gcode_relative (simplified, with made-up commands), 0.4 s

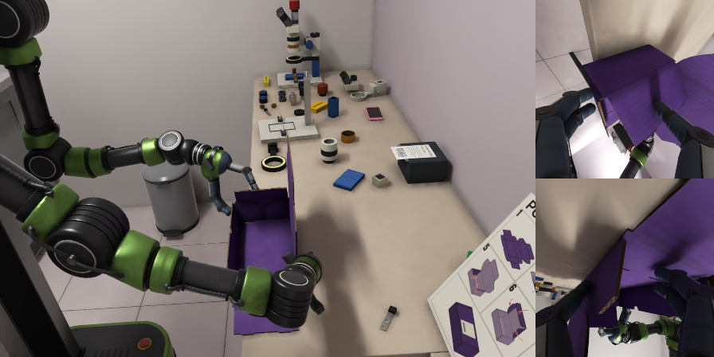R 641 -121 794, -30 68 -67, -82 -55 -19, 83, tips 0 -53 145, 12 48 145, -12 47 147. L 548 105 848, 53 -52 -66, 78 0 63, 81, tips 0 49 145, 12 -50 146, -12 -48 146. Base. Camera 647 -809 1482, -2 85 -53, 100 -2 -8

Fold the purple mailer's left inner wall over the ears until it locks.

T1 G91 G1 X0.0 Y0.0 Z0.0 A0.0 B0.0 C0.0 S81.2
T2 G91 G1 X5.6 Y-7.3 Z-5.9 A2.4 B9.8 C-12.3 S79.4
T2 M100 (thumb) 0.0 0.7 1.1
T2 M100 (index) 0.0 1.1 0.6
T2 M100 (middle) 0.0 1.0 0.0
